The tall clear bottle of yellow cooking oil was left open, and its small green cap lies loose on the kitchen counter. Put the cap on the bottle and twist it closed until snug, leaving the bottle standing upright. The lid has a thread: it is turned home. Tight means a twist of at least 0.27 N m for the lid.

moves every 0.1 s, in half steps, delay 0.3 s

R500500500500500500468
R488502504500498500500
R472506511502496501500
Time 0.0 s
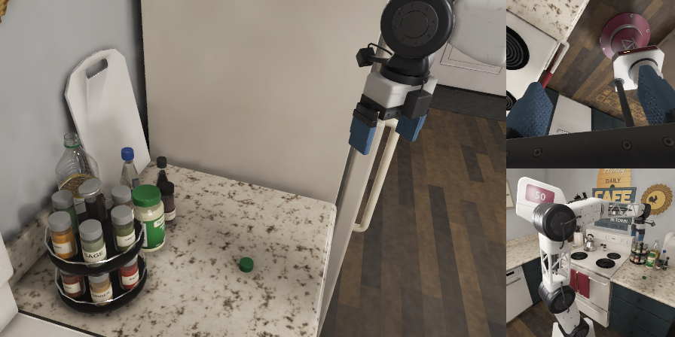C534 R561587399500600500587500549094e697534321

R447512521502494501500
R423514529503492503500
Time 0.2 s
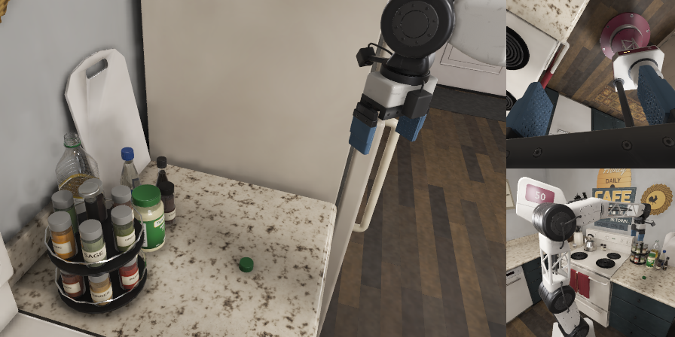C534 R560587399500600500587500550093e696534321

R407516538503490503500
R402518541505490504500
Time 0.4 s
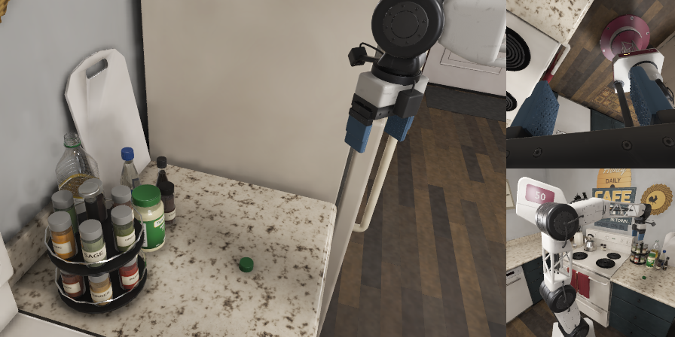C534 R555588402500600501586500552064e691534324

R398520541505488504500
R398518541505488504500
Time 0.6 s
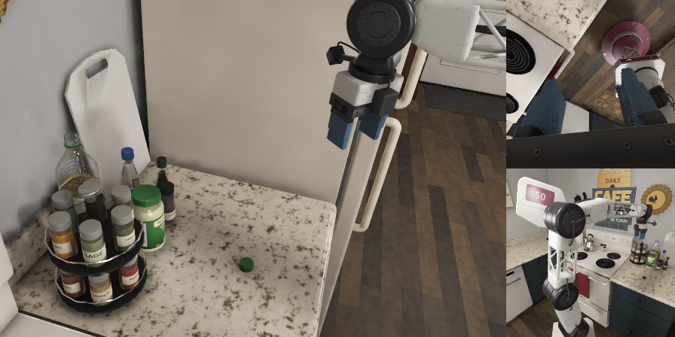C534 R545589406498600502584500555062e682534329

R398520541505488504500
R398520541505488504500
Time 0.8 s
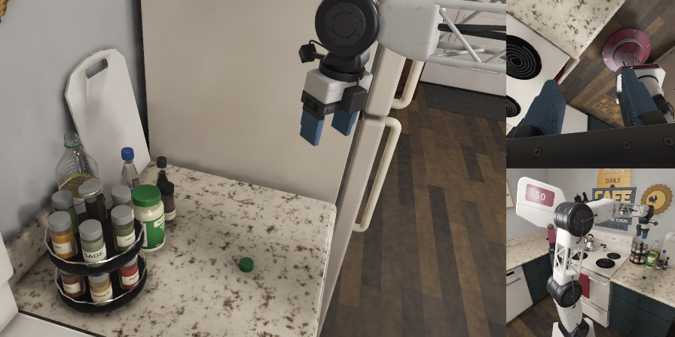C534 R534591410497600504581500558062e673535334

R398522541505488504500
R398522541505488504500
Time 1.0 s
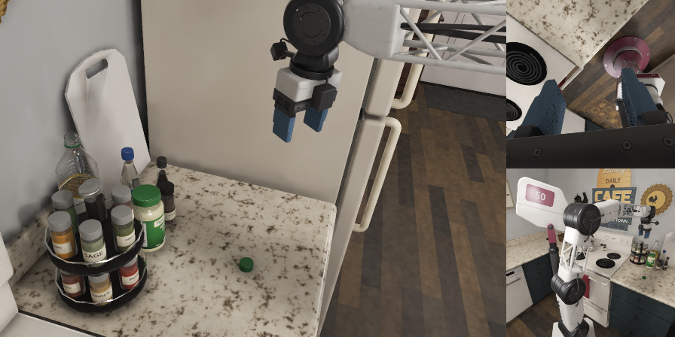C534 R523594415496600505579500562062e663537339

R398522541505488504500
R398524541504488506500
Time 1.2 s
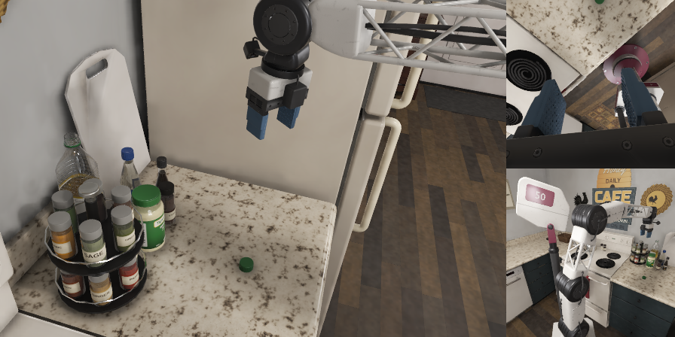C534 R512596420495600506576500565062e653539344

R399524542504488506500
R399524542502490505500
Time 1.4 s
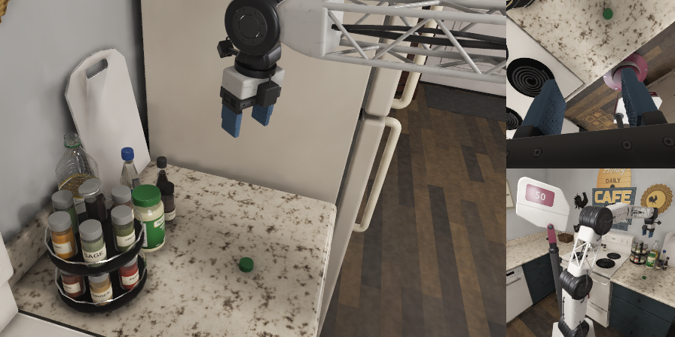C534 R500598424493599508573499569062e643542349

R398526541502490505500
R398526541505488504500
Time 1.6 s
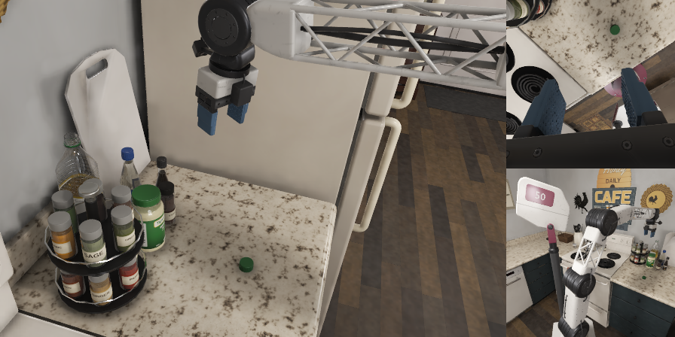C534 R489601429491599509569500572062e633546353

R399526542505488504500
R399528542504488506500
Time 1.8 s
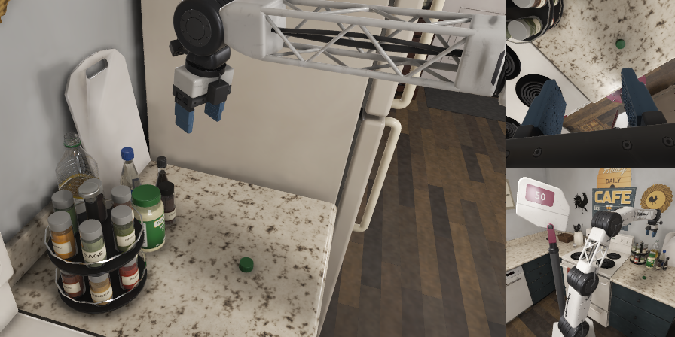C534 R478604433490599509567500575062e623551358

R399530542504488506500
R400530540504488506500
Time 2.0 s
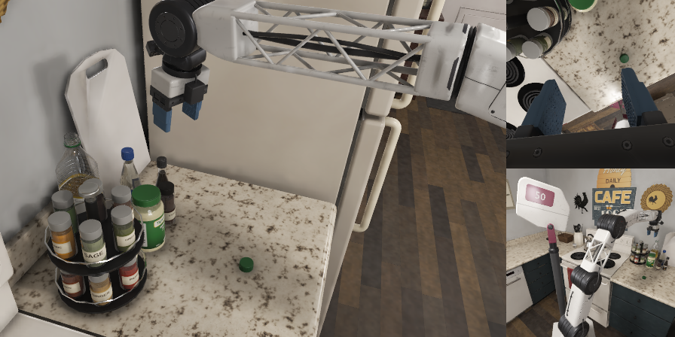C534 R467606438488599510563500578062e613557363

R400532540502488505500
R400534540502488505500
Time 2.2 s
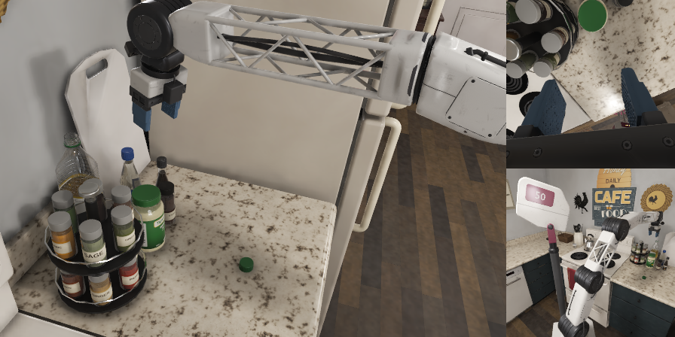C534 R456609443486598511559500580062e604563368

R402540541502488505500
R406540540504488506500
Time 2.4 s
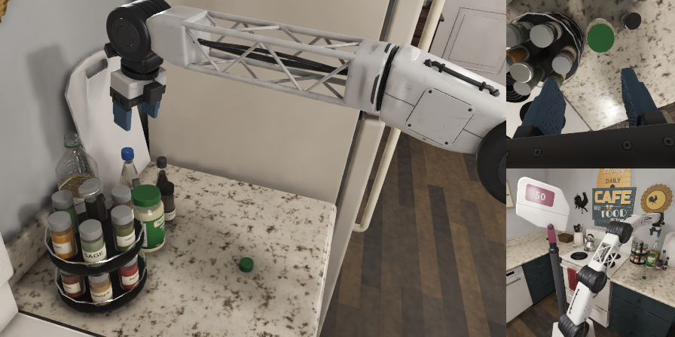C534 R446613447484598511556500583062e594571372

R413540538504490506500
R422542533502490505500e427596535
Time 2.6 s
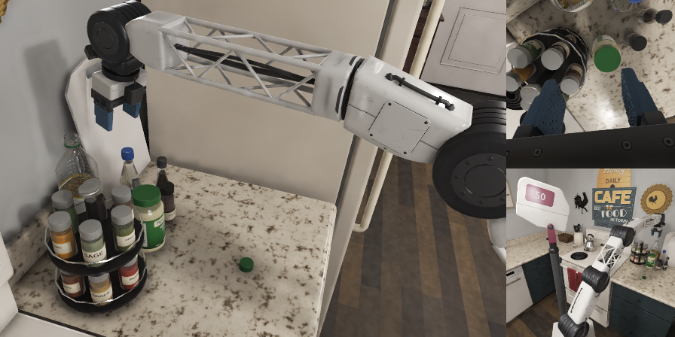C534 R438616451482598511553500585062e589576375

R437536526502492505500
R459526519
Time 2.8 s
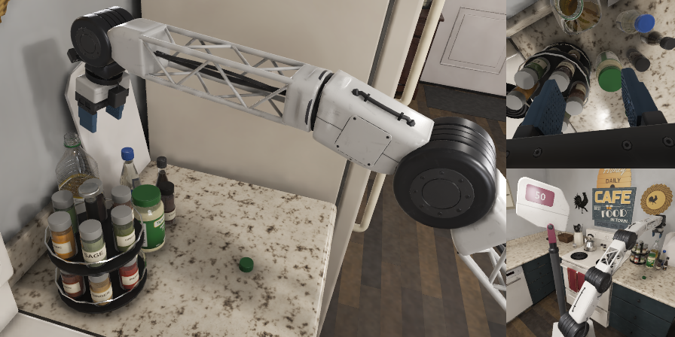C534 R426621456480597512548500587062e575590381

R477514511501498503500
R490508505
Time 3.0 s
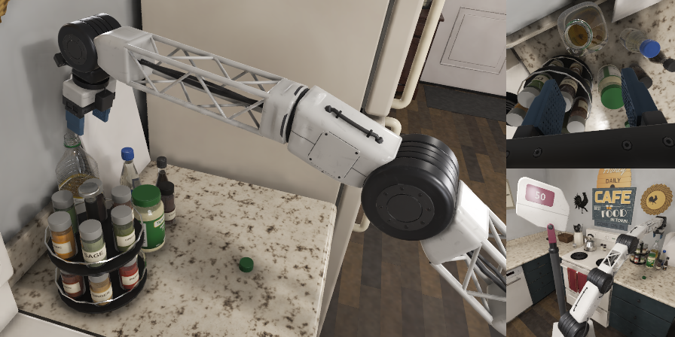C534 R418626459478597511546500589062e568600385

hold
hold
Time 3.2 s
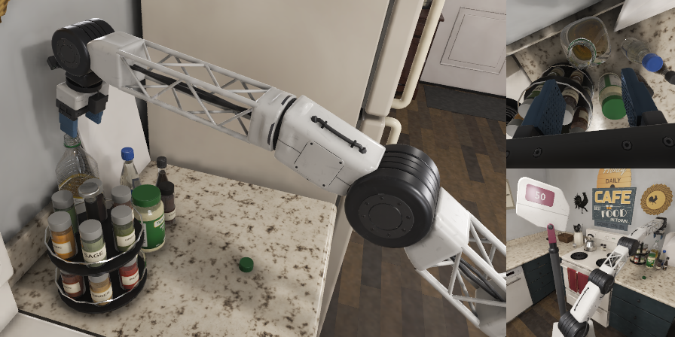C534 R416628460477597512545500589062e565604386

hold
R492510499
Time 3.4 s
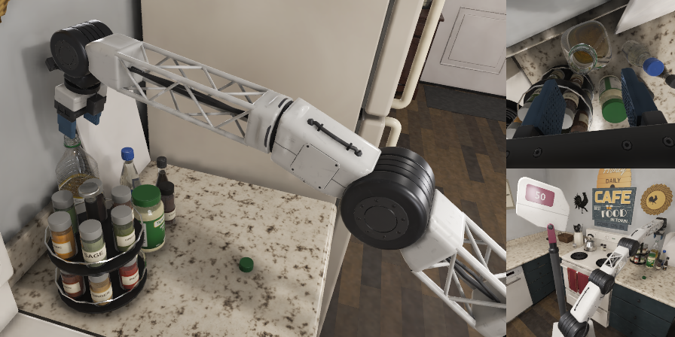C534 R415628461477597512545500589062e565604386

R483522500
R477538500
R476544502
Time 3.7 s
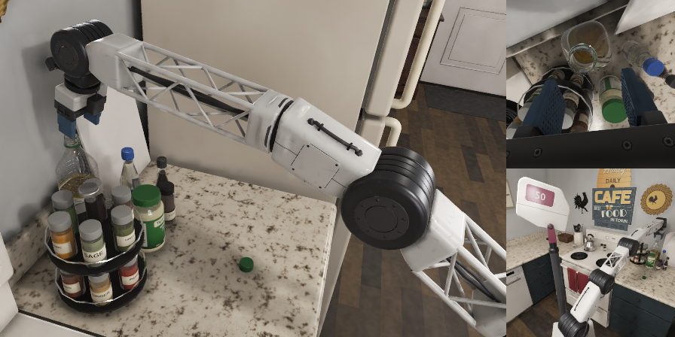C534 R415628461477597512545500589062e565605386

R482538502
R492524504
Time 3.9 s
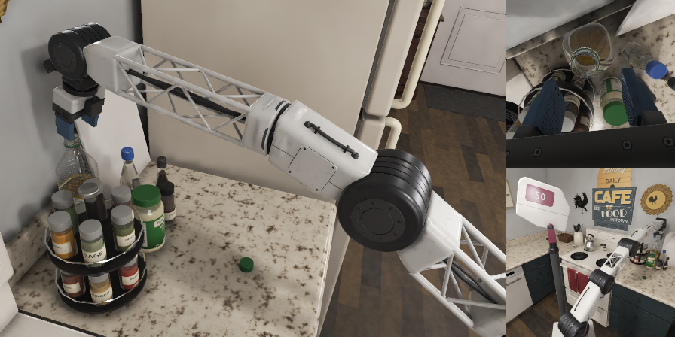C534 R413631461477597512545500589062e563608387

R497512503
hold
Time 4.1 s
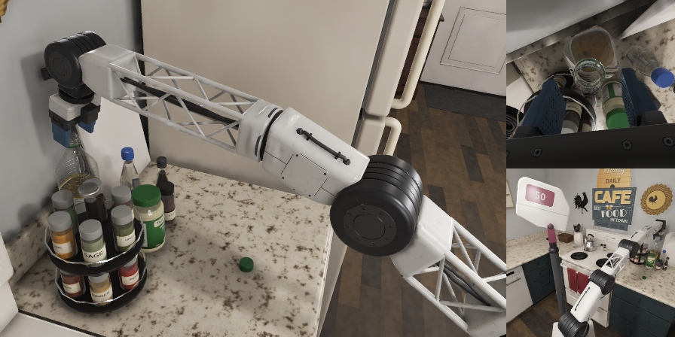C534 R410636461477597512545500589062e561611387

R500500500
R500498500500500500460
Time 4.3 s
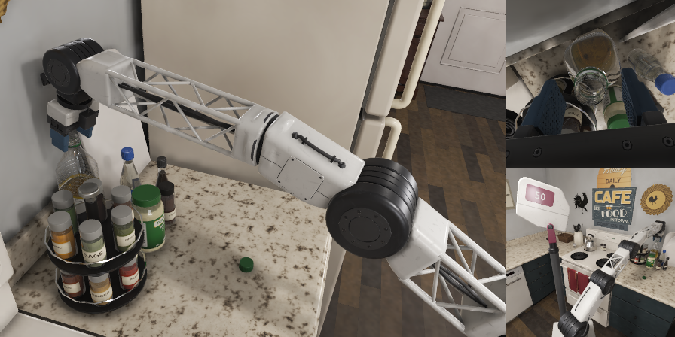C534 R410638461477597512545500589062e561612387

R500500500500500500460
R500500500500500500460
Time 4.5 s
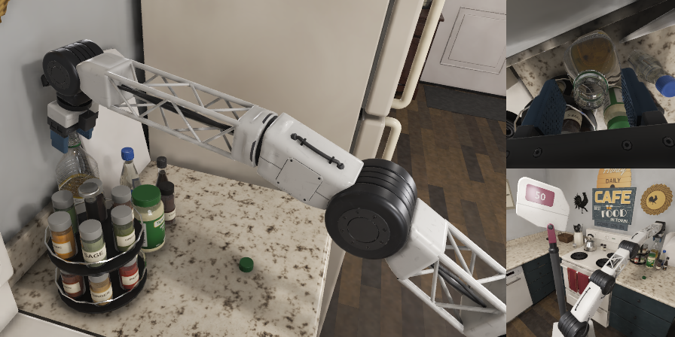C534 R410638461477597512545500589062e560612387

hold
hold
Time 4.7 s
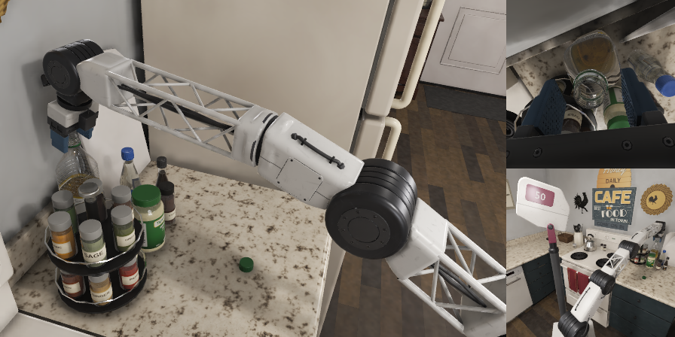C534 R410638461477597512545500589062e560612387

R500502500500500500460
R500500500500500500462
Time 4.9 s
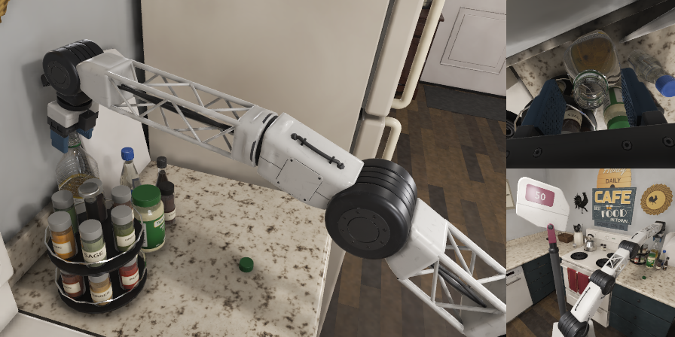C534 R410638461477597512545500589062e560612387

hold
hold
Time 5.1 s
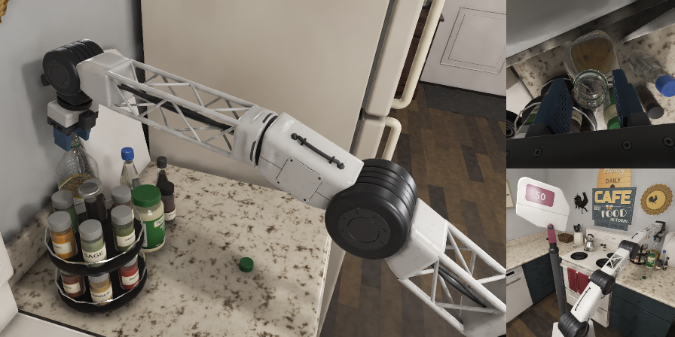C534 R410638461477597512545500589031e560612387

hold
hold
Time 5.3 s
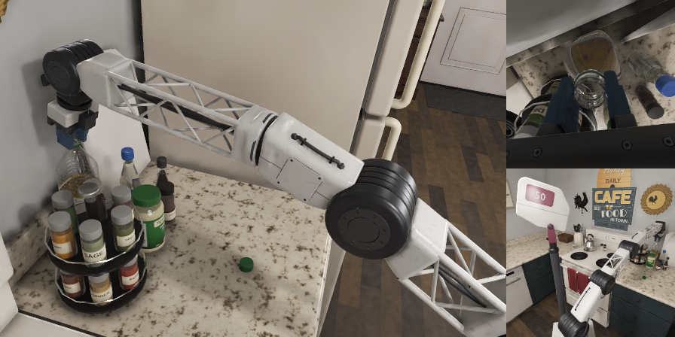C534 R410638461477597512545500589030e560612387

hold
R500494500
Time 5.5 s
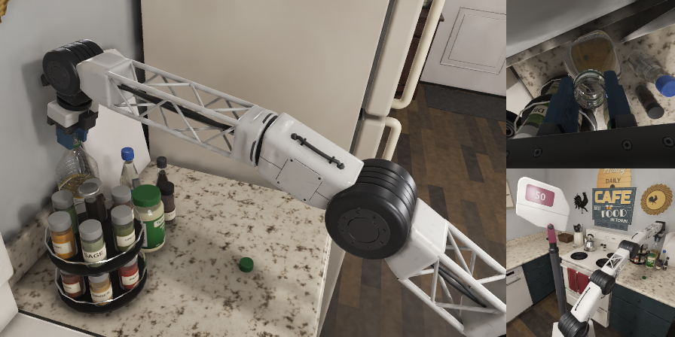C534 R410638461477597512545500589030e560612387

R502490501
R504484500
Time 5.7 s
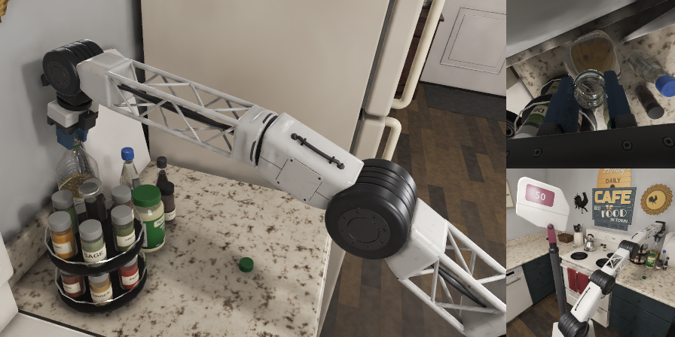C534 R410638461477597512545500589030e560612387

R510480497
R517480495
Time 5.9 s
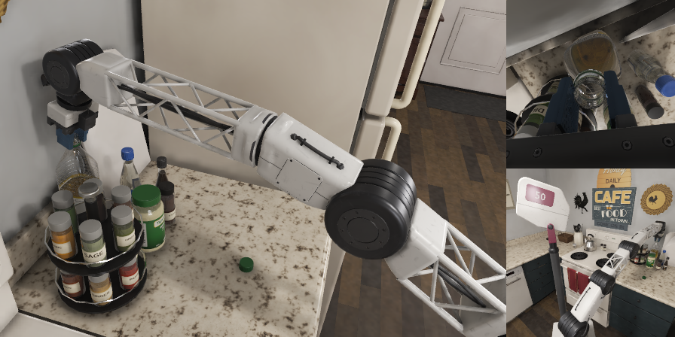C534 R410638461477597512545500589030e560612388

R524486494
R532484493
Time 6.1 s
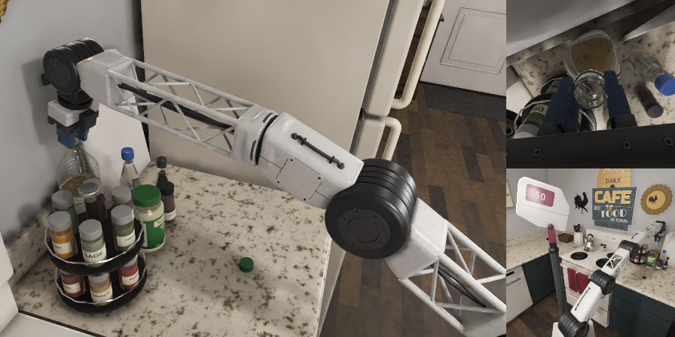C534 R410637461477597512545500589030e561611387

R535486492
R532490495
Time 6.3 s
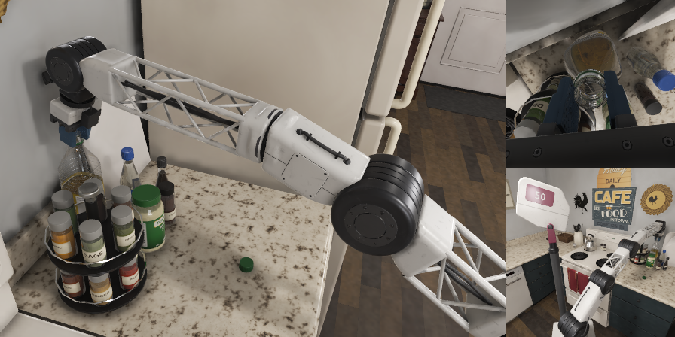C534 R413636461477597512545500589030e564606386

R525502494
R521502495
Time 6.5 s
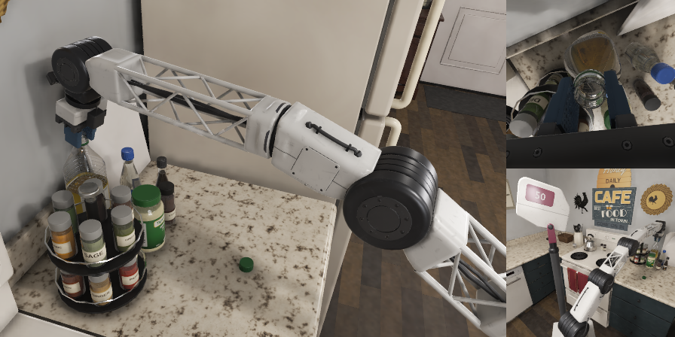C534 R417635460477597512545500589030e568601385

R512502496
R505506498
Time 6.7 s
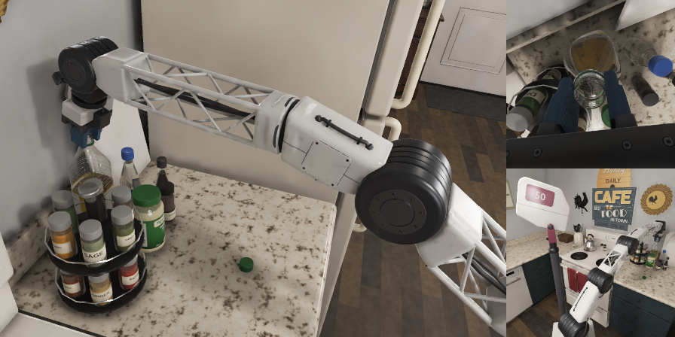C534 R419636459477597512545500589030e571597384

R500510500500500500532
R500506500
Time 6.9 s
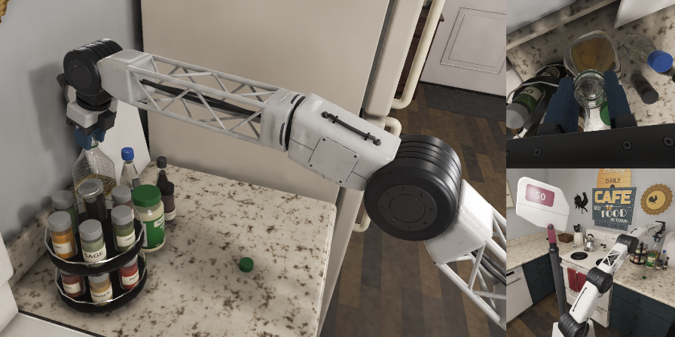C534 R421637459477597512545500589030e572596383

hold
hold
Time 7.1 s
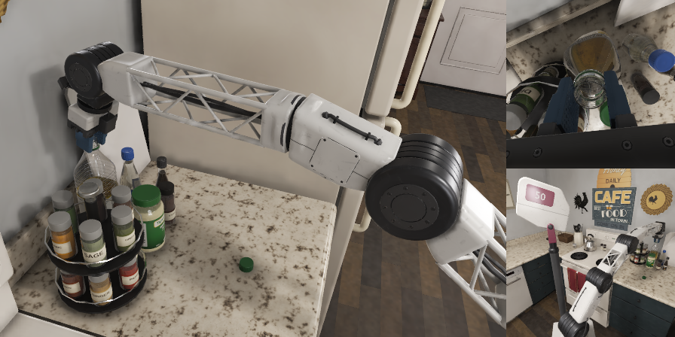C534 R421638459477597512545500589030e572596383

hold
hold
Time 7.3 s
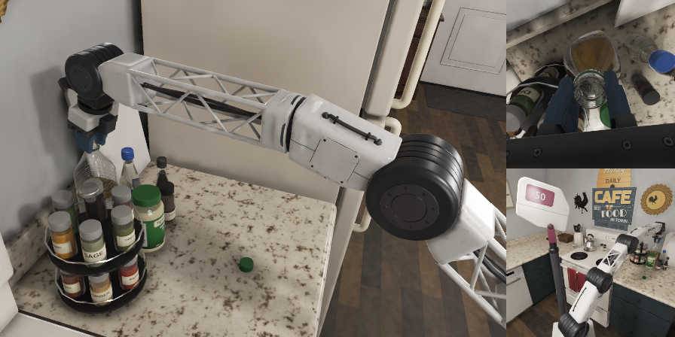C534 R421638459477597512545500589037e572596383

hold
hold
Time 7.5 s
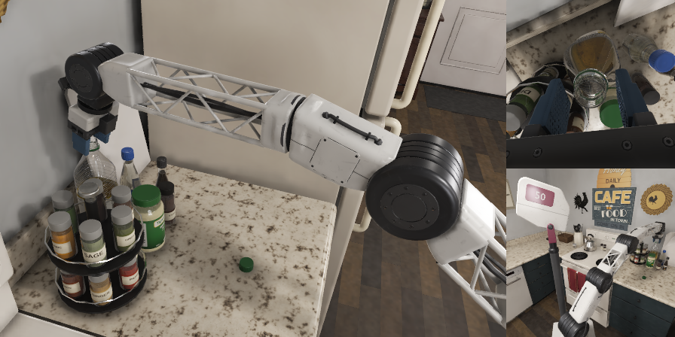C534 R421638459477597512545500589062e572596383

R512490496500496500500
R528480489498490499500
